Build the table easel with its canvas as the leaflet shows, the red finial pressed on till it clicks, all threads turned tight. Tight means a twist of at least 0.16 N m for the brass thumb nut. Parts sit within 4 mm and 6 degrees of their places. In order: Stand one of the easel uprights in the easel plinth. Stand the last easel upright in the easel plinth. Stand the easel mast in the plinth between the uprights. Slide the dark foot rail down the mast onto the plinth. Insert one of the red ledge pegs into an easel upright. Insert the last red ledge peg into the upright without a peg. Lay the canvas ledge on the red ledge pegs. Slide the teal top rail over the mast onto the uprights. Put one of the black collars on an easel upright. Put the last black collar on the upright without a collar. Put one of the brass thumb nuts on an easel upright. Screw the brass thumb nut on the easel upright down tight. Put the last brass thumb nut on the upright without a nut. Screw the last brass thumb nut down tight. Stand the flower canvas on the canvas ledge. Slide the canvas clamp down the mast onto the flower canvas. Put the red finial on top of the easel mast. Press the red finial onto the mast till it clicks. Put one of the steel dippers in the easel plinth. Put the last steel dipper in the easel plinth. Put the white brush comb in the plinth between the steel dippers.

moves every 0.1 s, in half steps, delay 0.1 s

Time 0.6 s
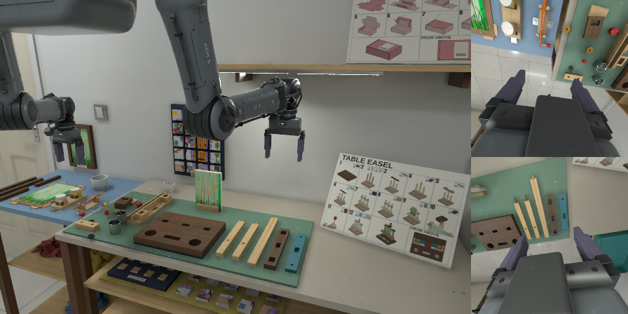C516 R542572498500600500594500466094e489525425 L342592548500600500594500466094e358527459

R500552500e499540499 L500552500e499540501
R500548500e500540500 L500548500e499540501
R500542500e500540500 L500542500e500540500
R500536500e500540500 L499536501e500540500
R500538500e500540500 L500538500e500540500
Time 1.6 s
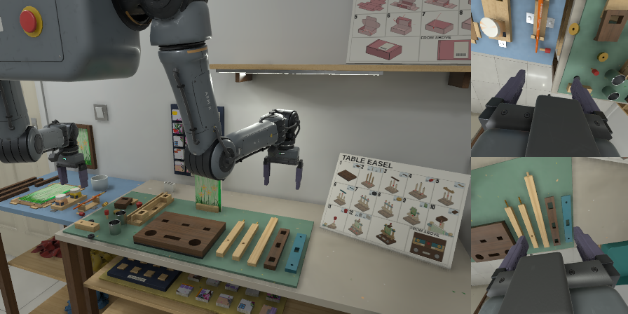C516 R542596498500600500594500466094e489547425 L342616548500600500594500466094e357550459

R500542500e500540500 L500540500e500540500
R500538500e500540500 L500540500e500540500
R500538500e500540500 L500540500e500540500
R500538500e500540500 L500538500e501540499
R500538500e500540500 L500536500e501540499
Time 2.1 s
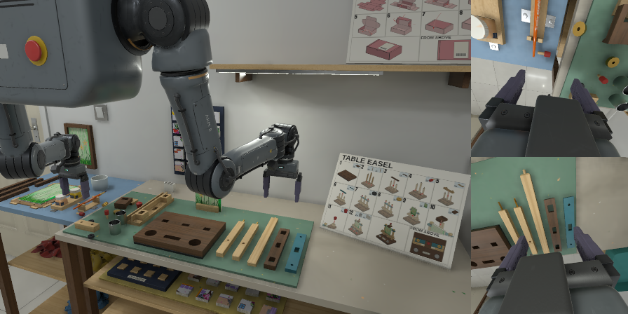C516 R542607498500600500594500466094e489559425 L342627548500600500594500466094e357561459

R500530500e500540500 L500530500e501540499
R500520500e501532501 L500520500e501532499
L500510500
hold
hold
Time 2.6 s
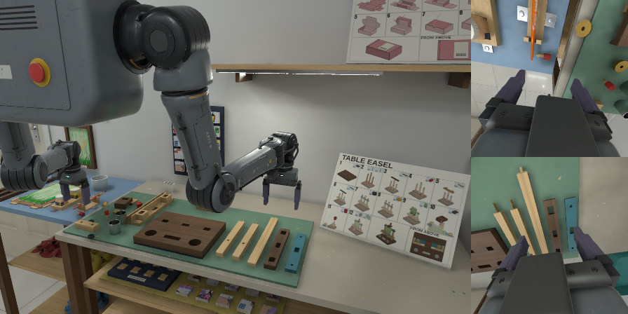C516 R542613498500600500594500466094e489567425 L342633548500600500594500466094e358570459

hold
hold
R476514510500500500460 L500500500
R449528522500500500460
R429540531500500500460
R419544535
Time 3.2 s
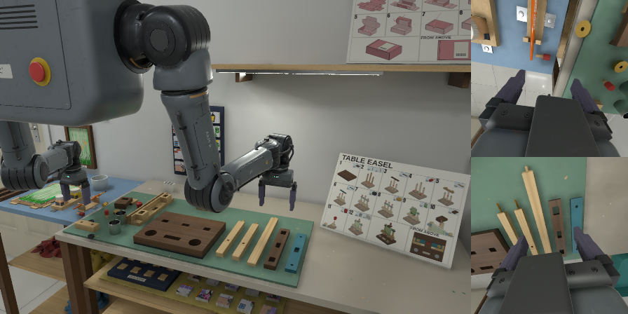C516 R537616501500600500594500466094e487567425 L342633548500600500594500466094e358570459

R415546536
R416544538501500501460
R426538534
R438532528500500500500
R455524520
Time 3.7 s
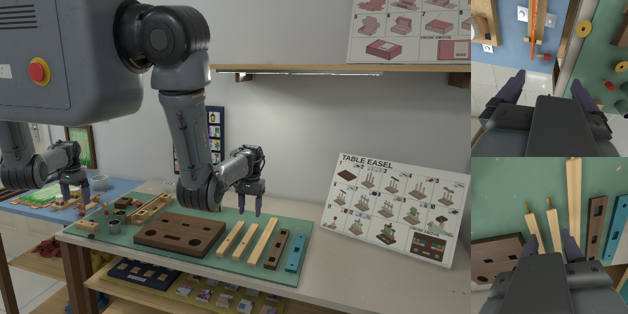C516 R514628511500600500594500465046e483568426 L342633548500600500594500466094e358570459

R470516513
R484508507
R492506503
R496502501
R499500501
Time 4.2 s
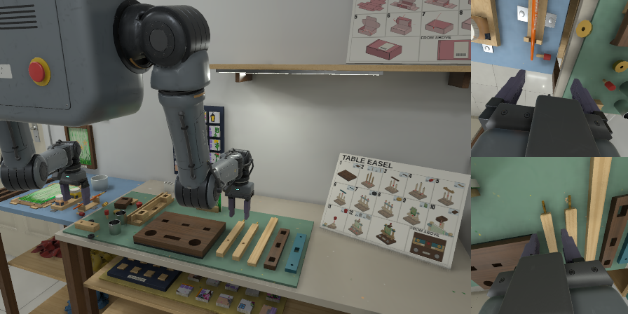C516 R507632514500600500594500465046e481567428 L342633548500600500594500466094e358570459

hold
hold
hold
R500526500
R500552500
R499558499
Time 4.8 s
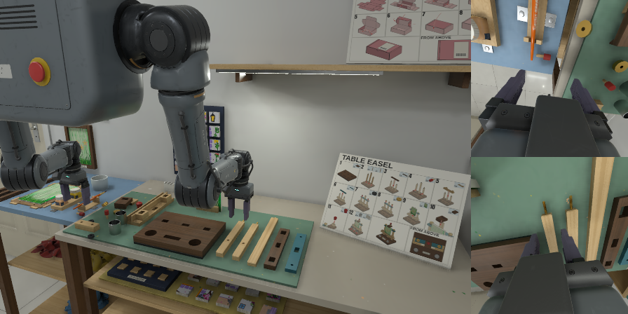C516 R507634514500600500594500465046e481567429 L342633548500600500594500466094e358570459

R500548500
R499528501
hold
hold
R501500499500500500460
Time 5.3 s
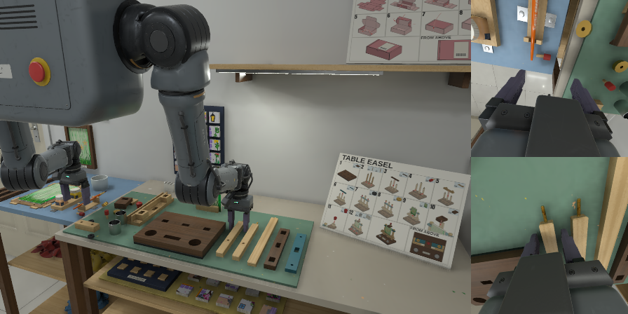C516 R506644515500600500594500465046e481567431 L342633548500600500594500466094e358570459

R501502499500500500460
R500502500500500500460
hold
hold
R500498500500500500467
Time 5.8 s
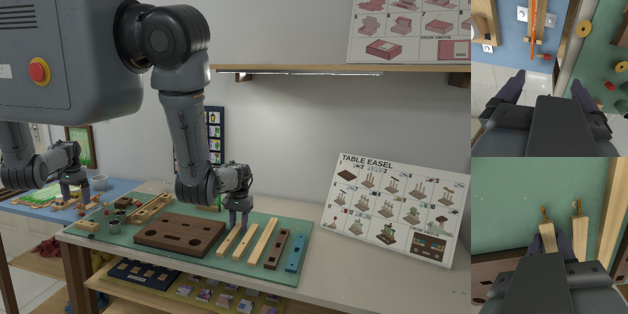C516 R506645514500600500594500465026e481567431 L342633548500600500594500466094e358570459

hold
R500500500
hold
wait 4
R499474499
R497452500
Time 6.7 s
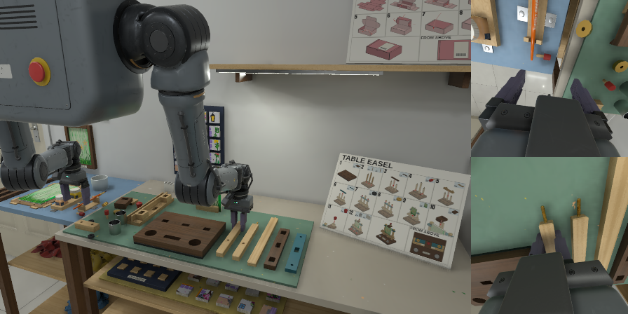C516 R506644514500600500594500465023e481567431 L342633548500600500594500466094e358570459

R493448501507500499500
R490452504514500494500
R482448504523500492500
R476438507528500489500
R472432506531500489500
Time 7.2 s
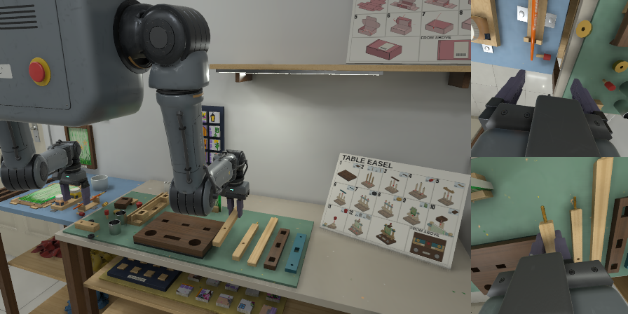C516 R503629515505599514594500465023e479569422 L342633548500600500594500466094e358570459

R470430507534500489500
R470428507534500489500
R469426508533500487500
R469428508534500486500
R466432508535500487500
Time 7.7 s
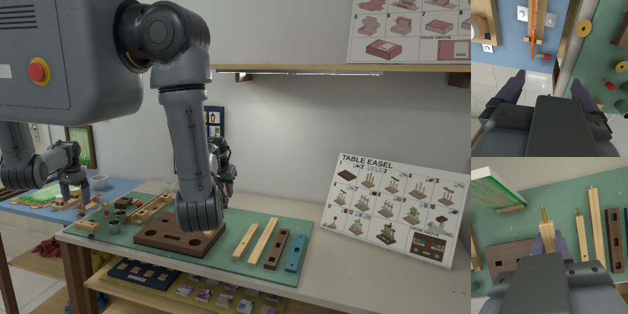C516 R494608517517588544594499465023e485570405 L342633548500600500594500466094e358570459

R459438507534498489500e583480490
R455446505533498490500e575480516
R448456504534500489500e552484530
R443464503534500489500e511496531
R439474501533500487500e474510520
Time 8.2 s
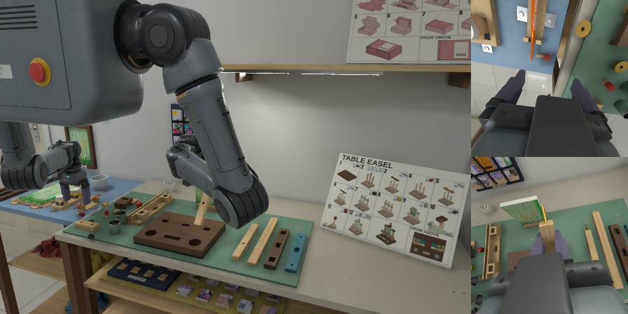C516 R482593519525566571594501466023e506565405 L342633548500600500594500466094e358570459

R434482501533502487500e453516510
R428486501533502487500
R425490501533500487500e432516491
R424492500534500489500e425516481
R422492498535500487500e421512480
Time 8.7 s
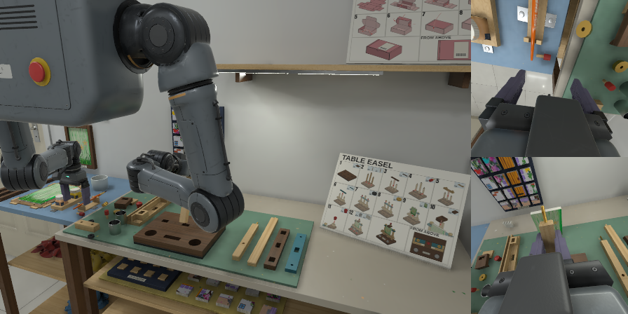C516 R462589519532538587594500466023e493568407 L342633548500600500594500466094e358570459

R422490498535500487500e421508486
R425490498534500489500e431504498
R435490500530500490500e438500503
R449492500524500490500e443498497
R466502497516498493500e460496497
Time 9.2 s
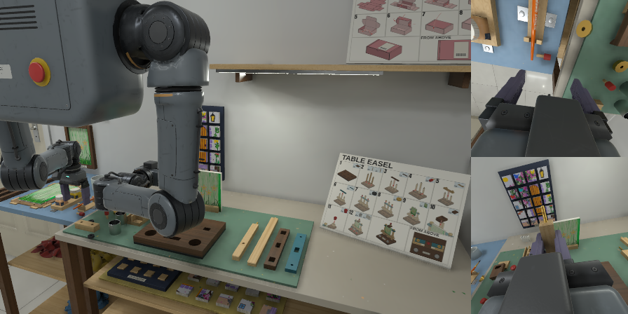C516 R443586519535506594594500465023e472570404 L342633548500600500594500466094e358570459

R482512499507498499500e480498500
R494514500
R499510501500500500500
hold
hold
